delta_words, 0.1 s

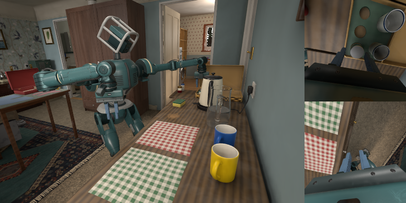R -186 281 645, 1 100 -1, -99 1 -10, 25. L 398 316 1285, 6 99 11, 91 -1 -42, 57. Base. Camera 413, -1 32 95, 100 4 0

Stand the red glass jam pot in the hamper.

R right 0 L left 26 up 10 away 29 tipaway 0 B500500500
